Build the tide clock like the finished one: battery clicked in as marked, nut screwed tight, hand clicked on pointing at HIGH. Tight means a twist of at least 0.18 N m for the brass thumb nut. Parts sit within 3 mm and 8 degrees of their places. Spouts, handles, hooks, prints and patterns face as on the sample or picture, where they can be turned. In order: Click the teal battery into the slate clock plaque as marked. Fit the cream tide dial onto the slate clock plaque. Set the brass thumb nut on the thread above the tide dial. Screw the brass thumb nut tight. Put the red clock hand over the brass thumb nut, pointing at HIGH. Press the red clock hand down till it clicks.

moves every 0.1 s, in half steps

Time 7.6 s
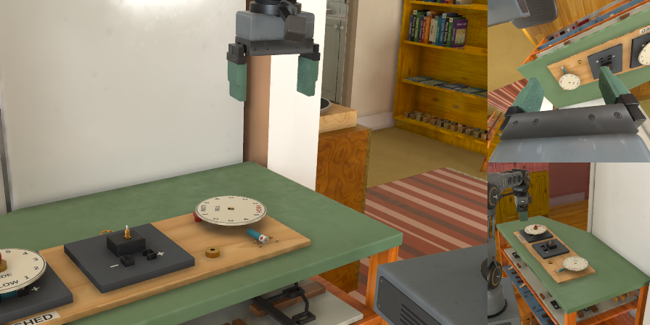C519 R511548466499600500407499462094e594491451

hold
B503500506
B510500520
B519501538
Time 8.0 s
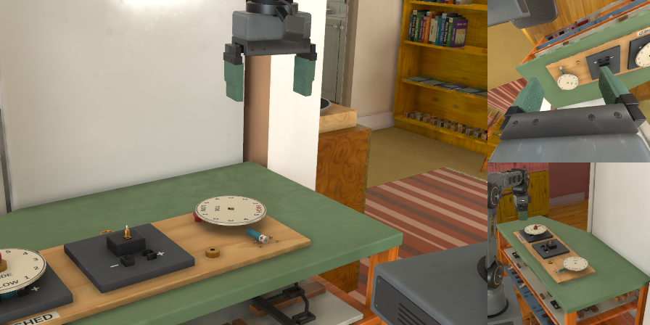C519 R509548464499600500409499459094e593491452

R498500501 B526501553
R499500498 B530502559
B529502558
B525501549
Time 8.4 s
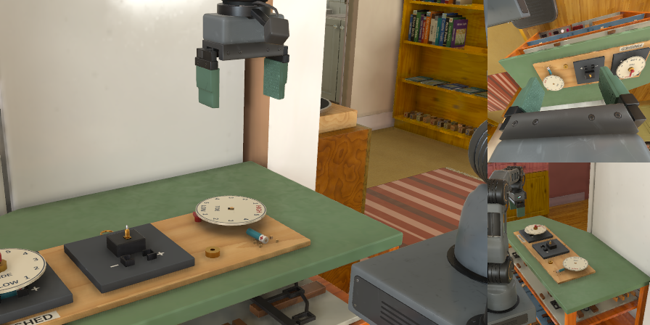C519 R500548456499600500418499443094e585491459

B518501533
B509500516
R501500502
hold
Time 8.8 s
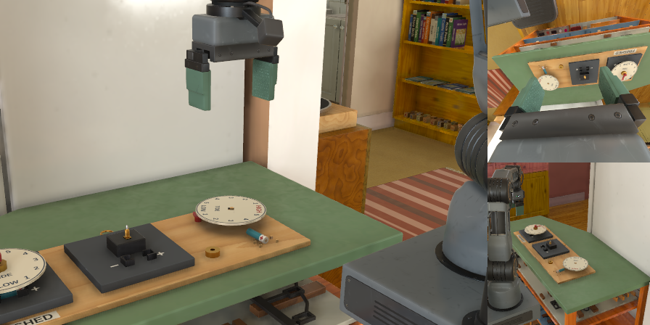C519 R497548455499600500420500440094e581491462

hold
hold
hold
R503506510499500498460
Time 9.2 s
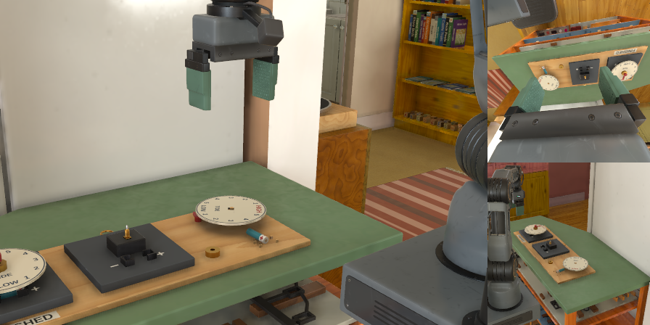C519 R497549455499600500420500440094e582491462

R507514521498500494460
R514528537496500487460
R519540553492500482500
R524548566489500478500
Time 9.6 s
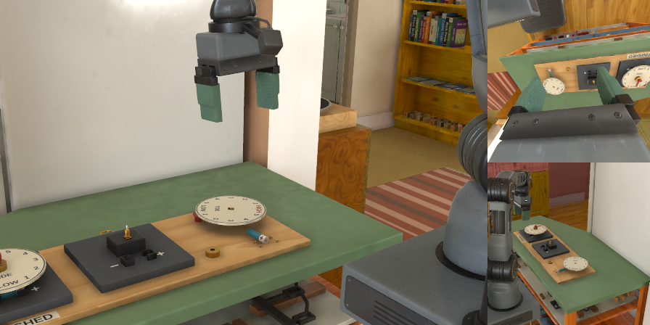C519 R501556464510599495420505440083e579492463

R526554574486500477460
R527556575482502478468
R527556575481502481500
R527556575480504483500
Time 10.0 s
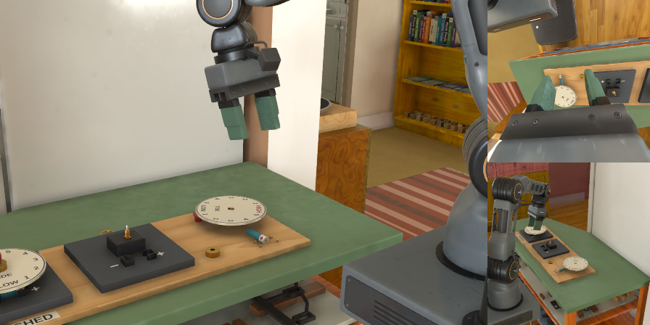C519 R507568481525595482421509439047e572494468

R524556574476504485500
R524556574475504487500
R524554572475506489500
R521548565477506493500
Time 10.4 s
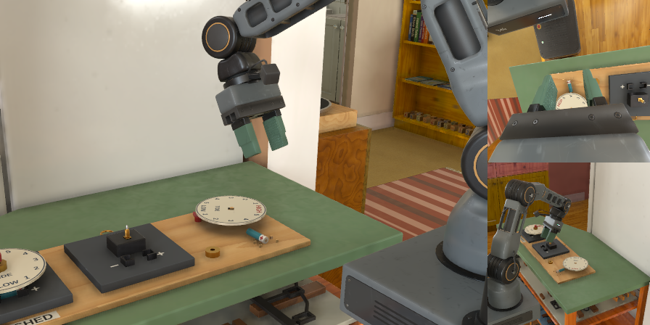C519 R511579495532588465420506441046e563499479

R517544558479504499500
R511530541485504501500
R508518525492502501500
R503510510
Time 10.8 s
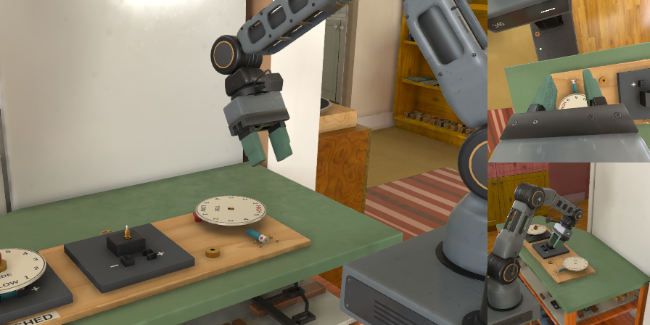C519 R514586505532582453418499443046e559504487

hold
R500502500
hold
hold
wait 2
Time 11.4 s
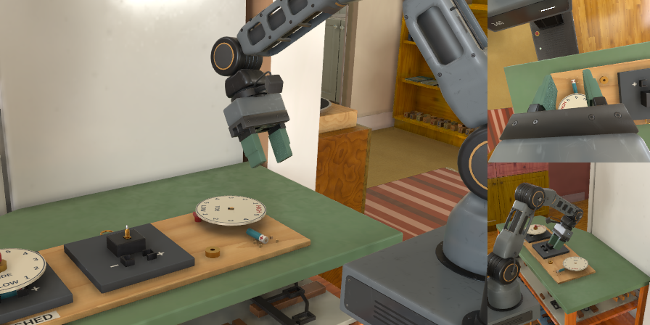C519 R514587505532583454418500443046e559504488

R499510503499500498500
R499522503
R496542508499498498500
R495560510500496500500
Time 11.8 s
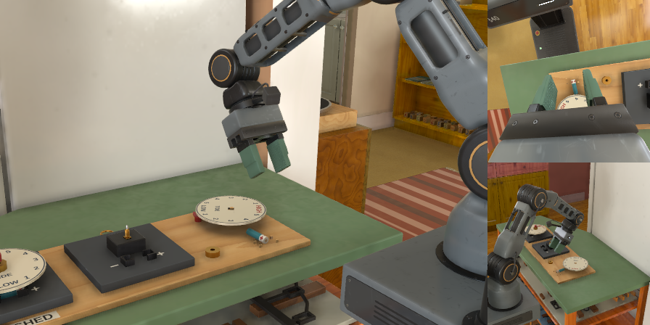C519 R513593506534582454419500442046e556506490

R492576515500496500500
R493584517500494500500
R492580515500494500500
R494570513501496502500
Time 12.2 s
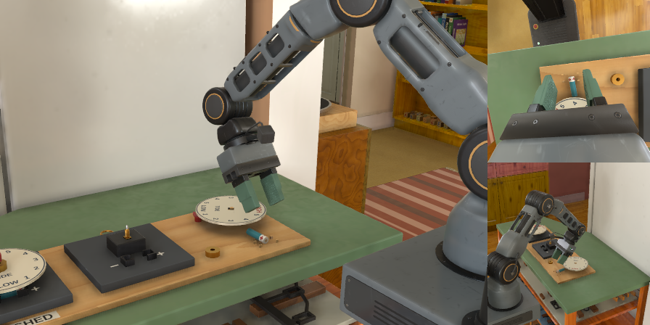C519 R512609509536582455421500439046e548515495

R496548508
R497528505503498501500
R499514503
hold
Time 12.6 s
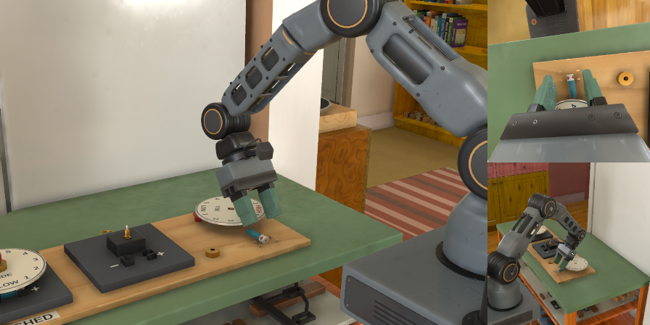C519 R511617510536582456422500437046e545520497

R501502502
hold
R500500500
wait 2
R500506500500500500479
R500514500500498500500
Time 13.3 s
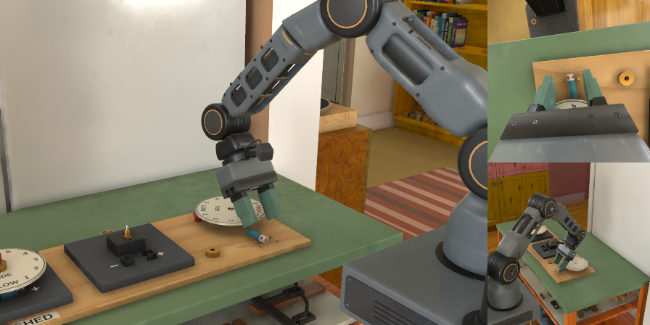C519 R511618511535583456422500438046e545520498

R498524501
R499532503
R499528503498500501475
R500518500
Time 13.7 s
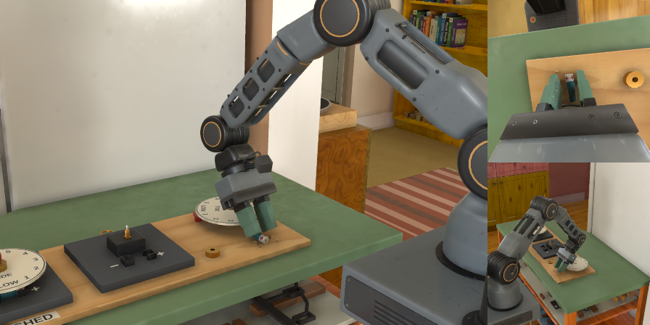C519 R511623511536582456422500437024e543524499

hold
R500502500
R500500500500500500483
hold
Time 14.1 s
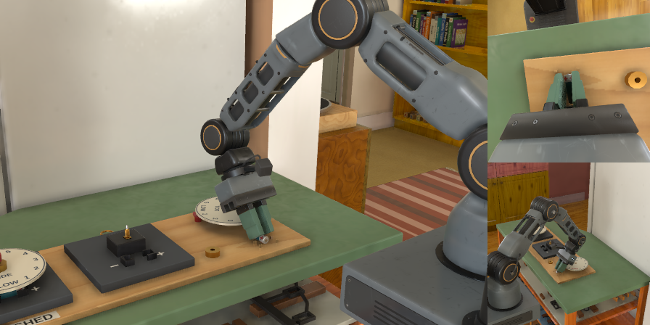C519 R511624511536582456422500437014e543524499

hold
hold
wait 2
R506492494
R510482484500496500500
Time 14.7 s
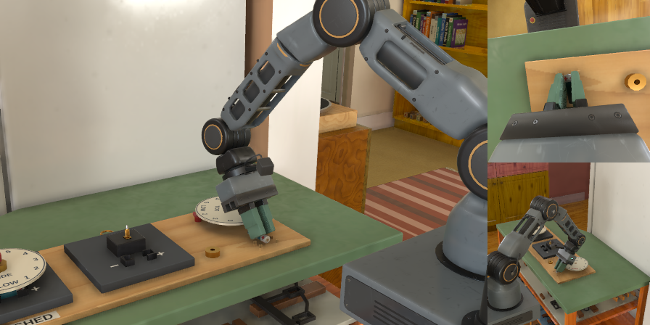C519 R511623510536582456423500437013e543523499

R499472479501486502500
R486470477501472504500
R475470481500464506500
R467474483499464504500
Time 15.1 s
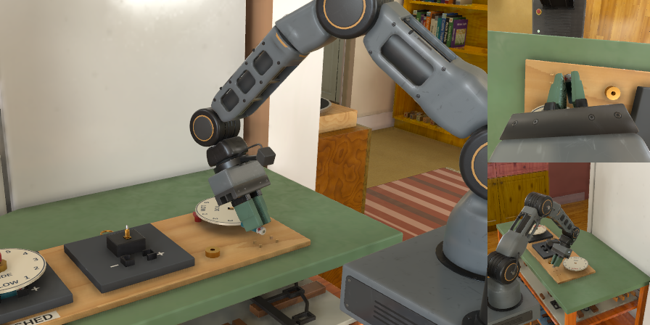C519 R508617505542584464438498422013e543519493

R464476487499464504500
R463478485501462504500
R465478484501462504500
R463482483499462503500
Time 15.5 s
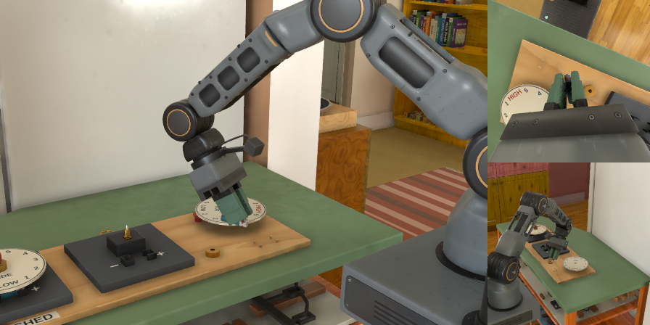C519 R500612502548585478463497407013e540520487

R461486483499462503500
R458490482501462502500
R458494480500462500500
R455496479499462498500
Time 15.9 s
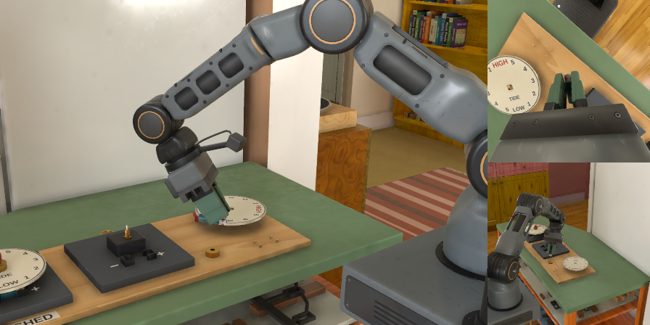C519 R491610497552585492492496400013e535523482

R453500479501462497500
R451500480502462499500
R449502479501462497500
R448506477501462497500
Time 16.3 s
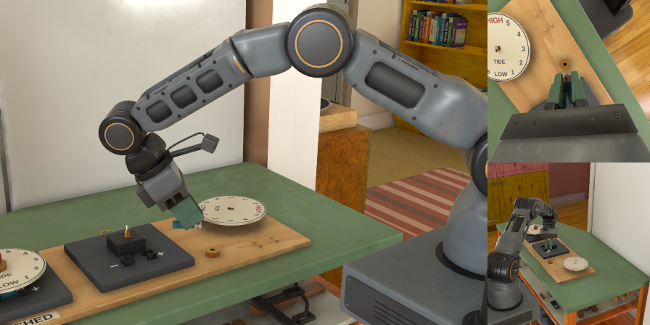C519 R479610493554584509521497402013e529531476

R446508476501464497500
R444508476504464499500
R442510477504462499500
R444512476504464499500
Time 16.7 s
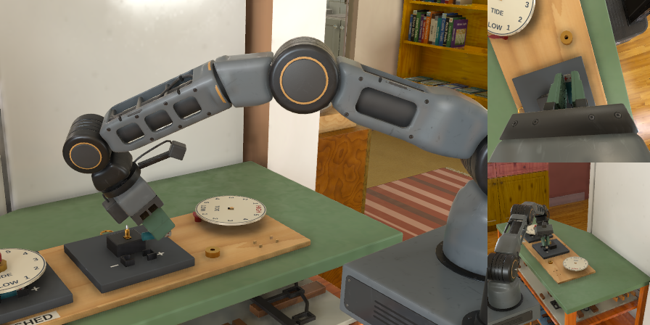C519 R467612487550583526547499412013e522542469

R456510481504472499500
R468508487504482501500
R483506493503492501500
hold
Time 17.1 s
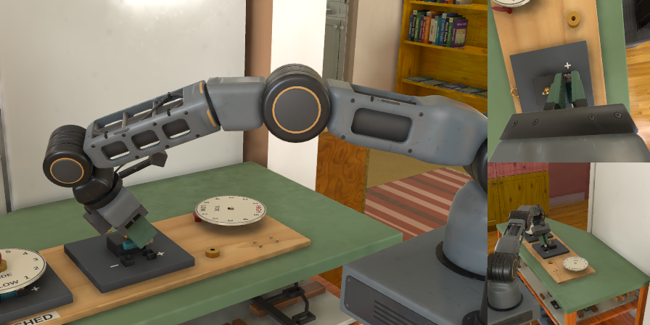C519 R461614484547582533557501418012e519551466

R501502502
hold
hold
hold
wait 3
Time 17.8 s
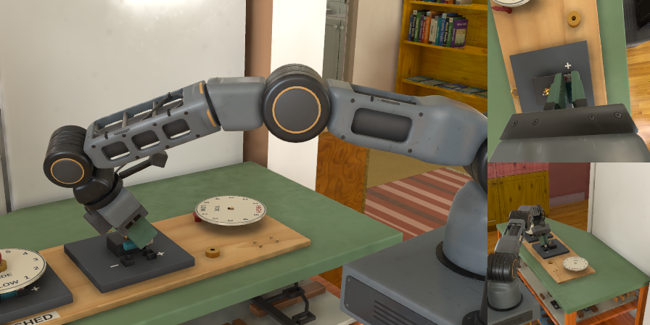C519 R461614485547582533557501418012e519551466

R500510500498500501500
R500518500499502503500
R500520500
R500518500
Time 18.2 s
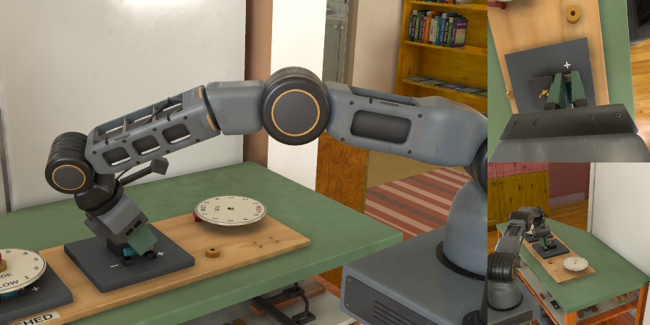C519 R461617485546583532556501417012e519552466

hold
hold
hold
R500500500
R500502500
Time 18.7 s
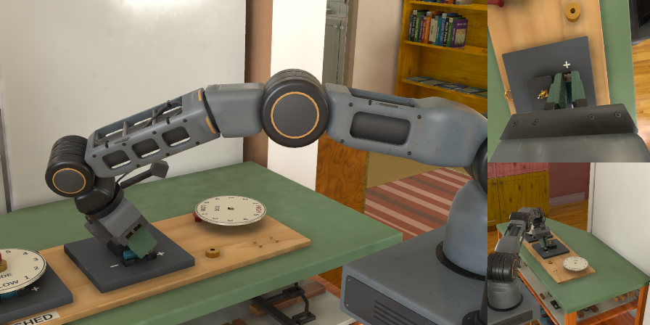C519 R461618485546583532556501417012e519553466

R500508500
R503514501
R503518503
R503520503
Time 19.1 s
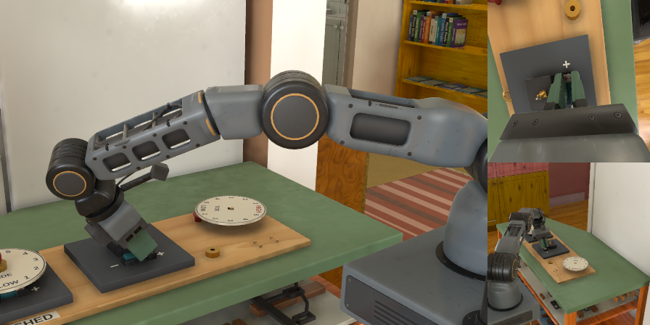C519 R461619485546583532556501417012e519554466

R503518503499500498500
hold
R505514503
hold
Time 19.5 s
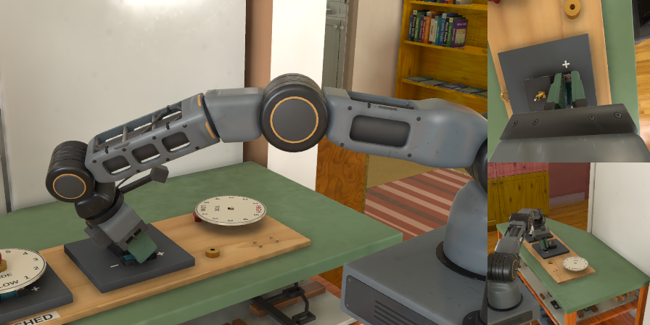C519 R461620485546583532556501417012e519555466

hold
R503510503
R503506501
R501502502
R500498500
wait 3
R500500500500500500510
R501500502500500500509
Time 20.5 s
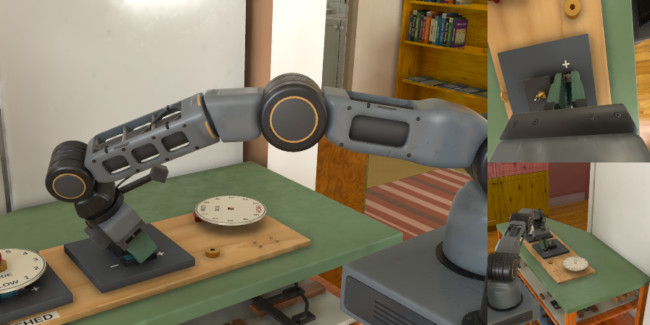C519 R461620485546583532556500417012e519555466

hold
hold
R500500500
hold
hold
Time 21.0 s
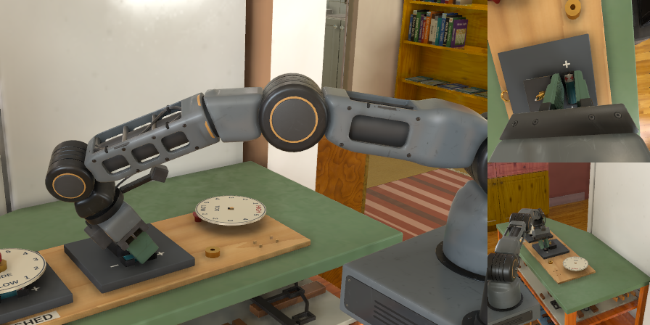C519 R461620485546583532556500417021e519555466

hold
R500486500
R503470501500500500539
R508446512494498502500
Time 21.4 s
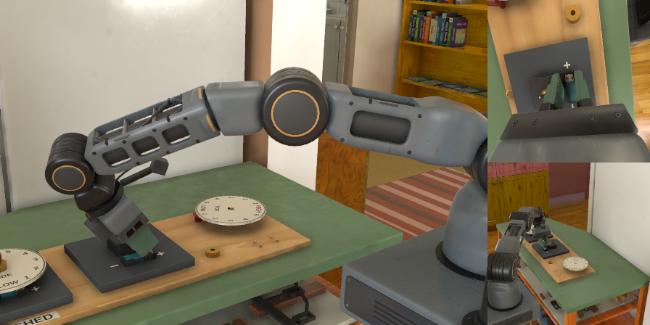C519 R461616485546583532557500418021e519552466

R517430526487494504500
R536438547477490507500
R553458565470488512500
R561478577470490516500
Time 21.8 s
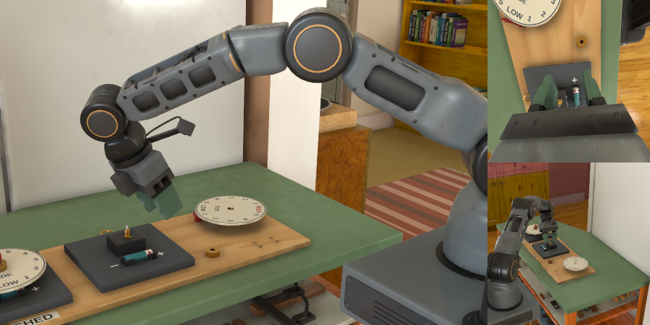C519 R470604497538591519563490423049e527532473

R563490583473492519500
R563498584478494522500
R563504584482496527500
R561512585486498528500
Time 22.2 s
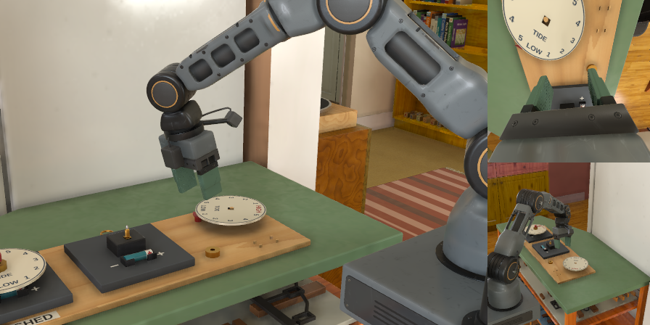C519 R484604515520598505569490428060e541517484

R558520582488500529500
R551536572494498525500
R545544561497498522500
R530540541499498515500
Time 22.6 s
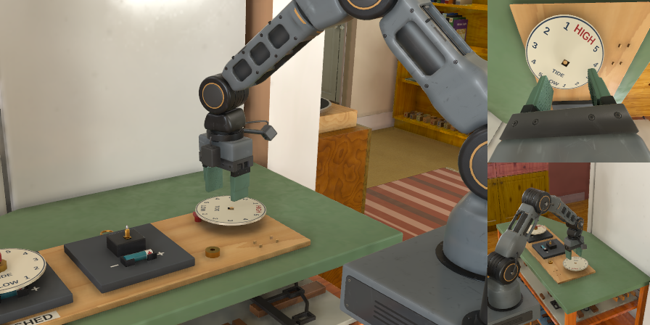C519 R495612530501600500570499429060e550512492

R516528522
R505516509501500502500
R501506504
hold
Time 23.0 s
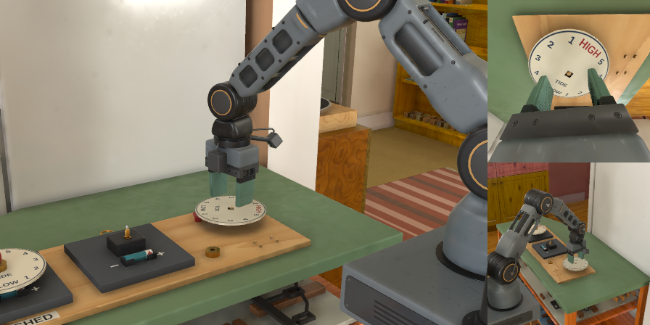C519 R496615533499600500571501429060e551513495

hold
hold
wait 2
R500508500
R500516500
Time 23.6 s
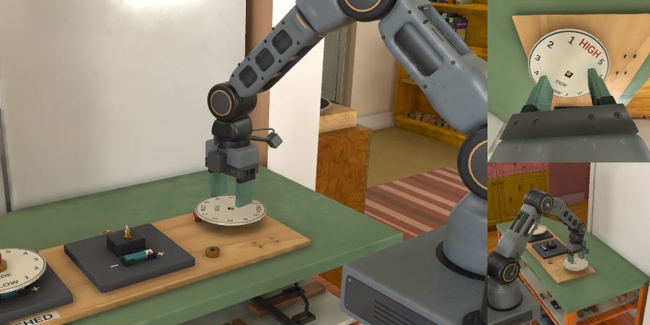C519 R496616532500600500571501429060e550513495

R500520500
R500520500
R500516500
R500512500500504500500
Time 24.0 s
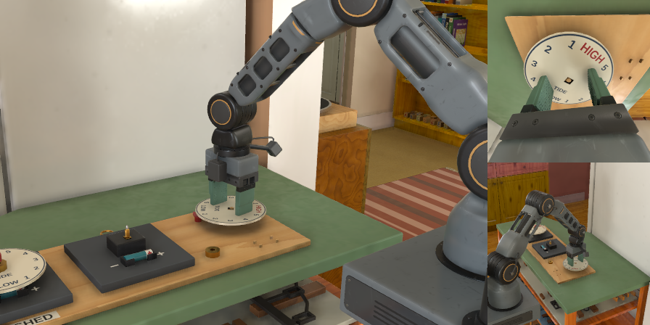C519 R496620532500600500571501429060e549515496

R500506500500524500500
R502506499500550500500
R500506500500574500500
R499506498500590500500
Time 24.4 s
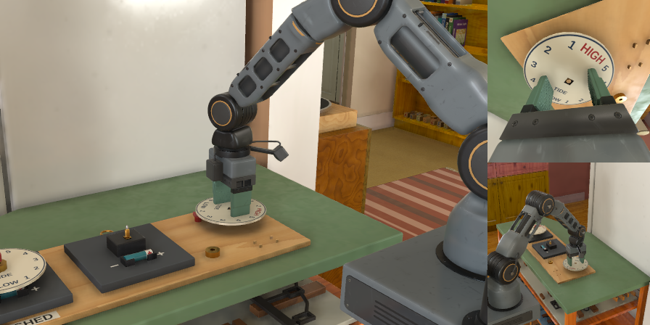C519 R496620533499600501543501410060e549515496

R499506498500598500500
R502506499500600500500
R500506500500598500500
R500506500500598500500
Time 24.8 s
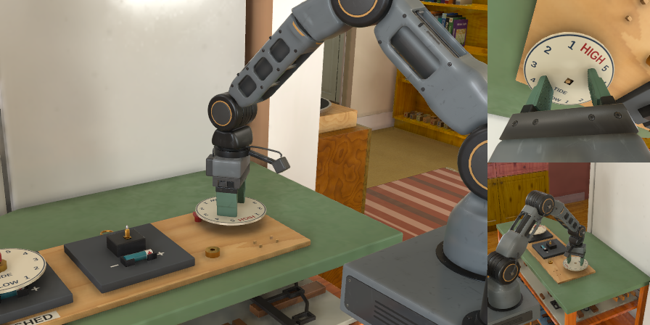C519 R496620533499600501471500404060e549515496

R500506500500600500500
R499506498500600500500
R499506498500600500500
R500506500500598500500
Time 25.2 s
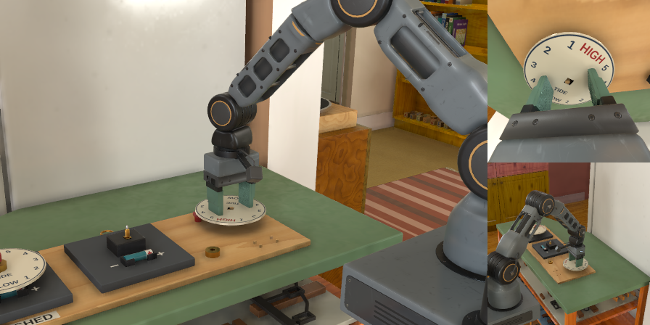C519 R496620532499600501414500450061e549515496

R500506500500600500500
R502506499500600500500
R502506499500598500500
R500506500500596500500
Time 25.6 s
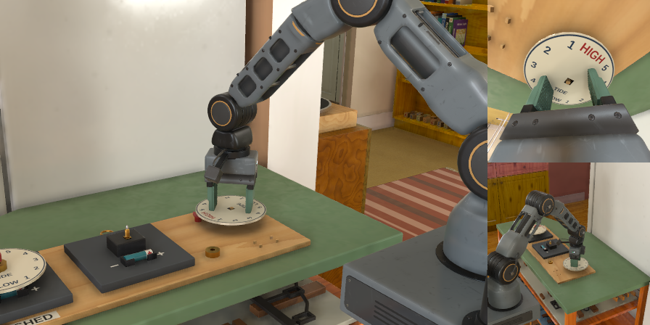C519 R496620532499600501402499522060e549515496

R500506500498582501500
R500506500498564501500
R502506499500536500500
hold
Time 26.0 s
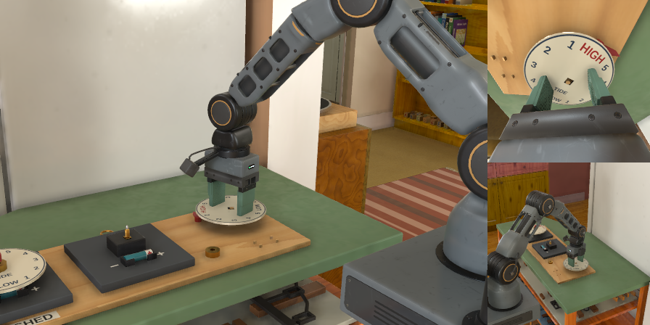C519 R496620533499600500423499564060e549515496

R501506497500502500500
hold
hold
R499494498
R502482499503498501494
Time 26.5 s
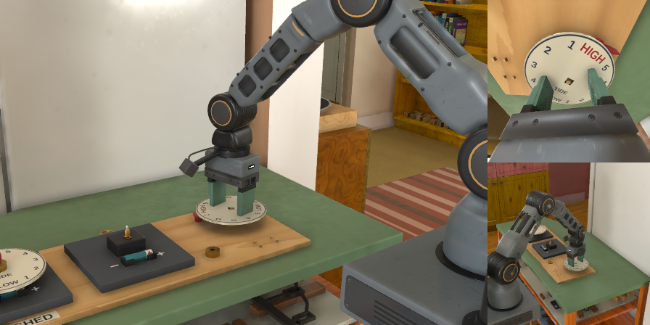C519 R496620532500600500424499565060e549515496

R503474503513490506500
R506474504523484512500
R508476506526482515500
R511478507526480515500
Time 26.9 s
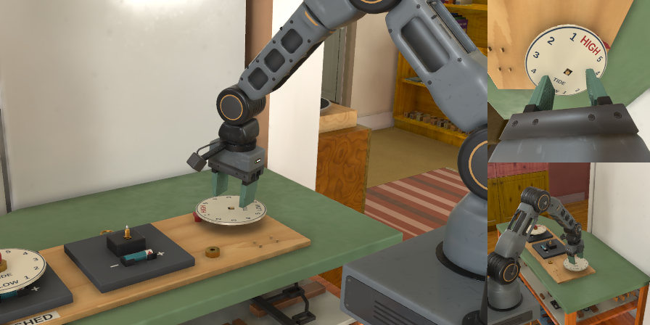C519 R497615533491599514418485556054e554509491

R511482507524478515500
R512484504522478516500
R515488506521478518500
R516490505519476519500
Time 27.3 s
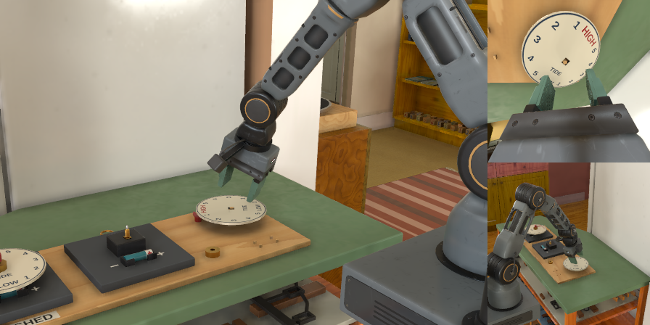C519 R499611534478594527414468539054e560504488

R520490504517476520500
R522492503518476522500
R525494505516476522500
R525494505514478525500
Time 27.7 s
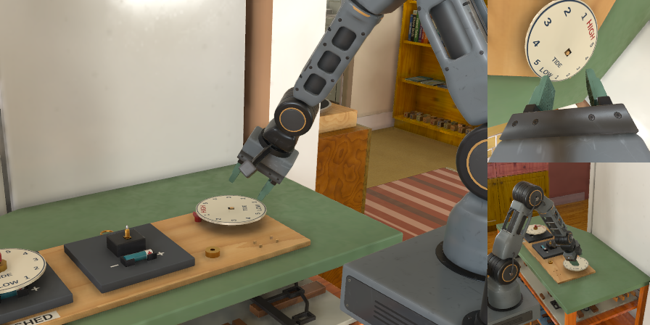C519 R504609535455583533416449515054e566500487

R525496505511478526500
R526498502509478527500
R525500500505478528500
R525502500502480531500
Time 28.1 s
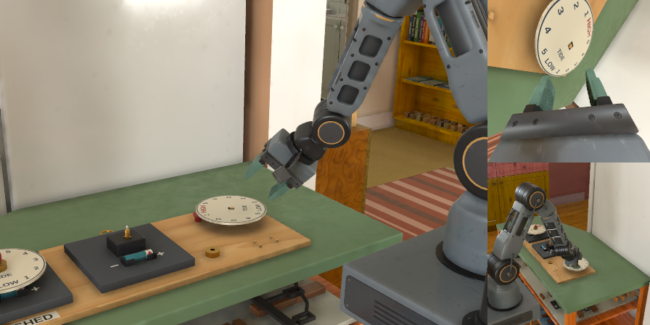C519 R510609536434570529427432498054e571500491

R523504501495480531500
R519506500493482532500
R516508499491482530500
R516510497489482531500
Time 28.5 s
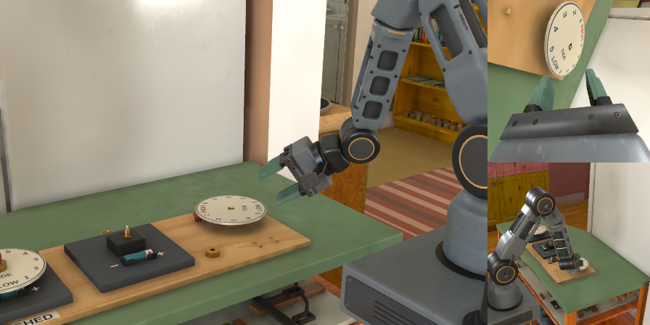C519 R515610536417553515445417492054e572505502

R514510498489484531500
R512512498488484529500
R510514497487484530500
R508514498486484528500
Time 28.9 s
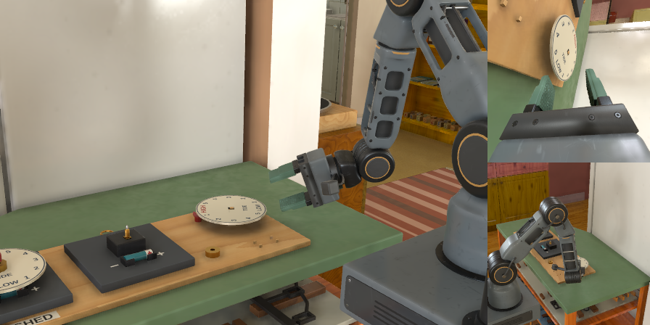C519 R518613535406533500467406495054e574515515

R506510498490488520500
R504506499494492513500
R502504499498496507500
R500504500
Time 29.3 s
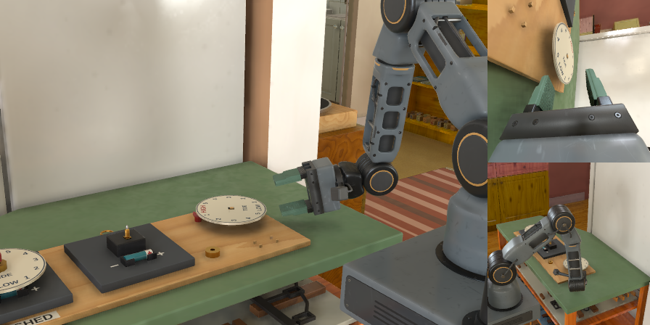C519 R519614535403522491478403498054e574521521

hold
R500502500
hold
hold
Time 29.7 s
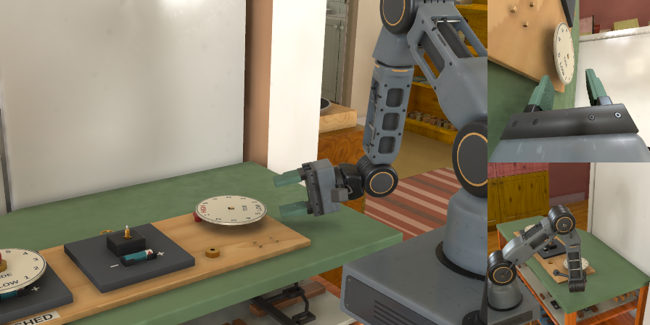C519 R519615535403522491478403498054e574522522

hold
R487504500
R477508499
R470508497
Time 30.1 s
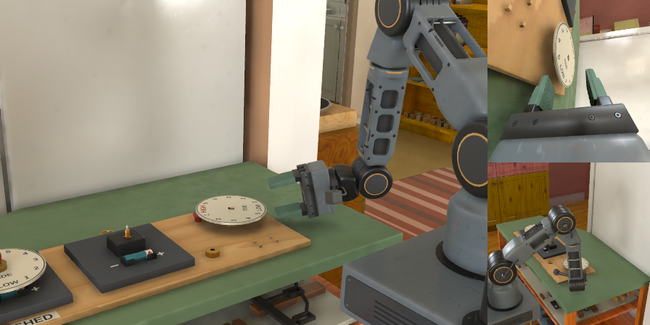C519 R515616535403522491478403498054e572522522

R468506498500500500493
R470504497
R474502498500500500493
R487500498
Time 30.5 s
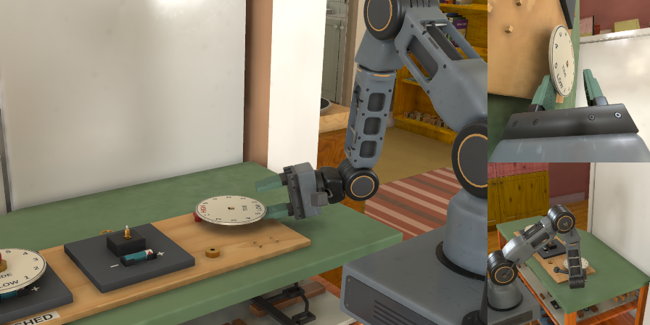C519 R509617534403522491478403498047e567524520

R496498499500500500493
hold
R500500500500500500493
hold
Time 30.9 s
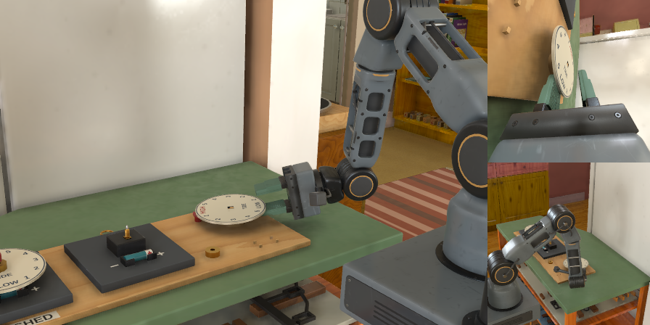C519 R509617534403522491478403498033e567524520

R503500501500500500493
hold
R500500500500500500493
hold
